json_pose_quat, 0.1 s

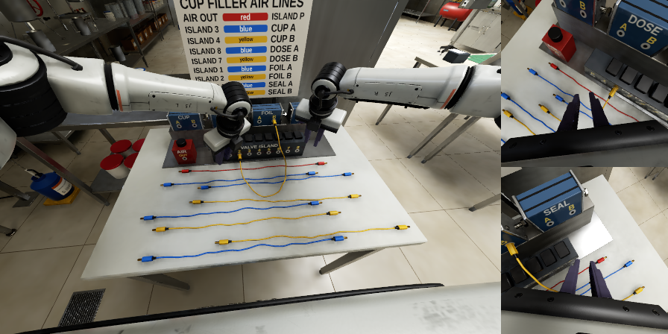R 594 -277 960, 28 -21 -94, -62 -78 -1, 24. L 552 52 944, 26 22 -94, 65 -76 0, 24. Base. Head -5 50. Camera 147 -7 1370, 64 -6 -77, -9 -100 0
{"right": {"position": [0.594, -0.277, 0.960], "rotation": [0.055, 0.929, -0.325, 0.168], "gripper": 0.024}, "left": {"position": [0.552, 0.052, 0.944], "rotation": [0.058, -0.923, -0.342, -0.164], "gripper": 0.024}, "base": [0.000, 0.000, 0.000], "head": [-0.094, 0.872]}

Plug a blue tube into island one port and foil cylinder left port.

{"right": {"position": [0.577, -0.304, 0.949], "rotation": [0.069, 0.903, -0.394, 0.158]}, "left": {"position": [0.543, 0.065, 0.942], "rotation": [0.073, -0.894, -0.413, -0.155]}}
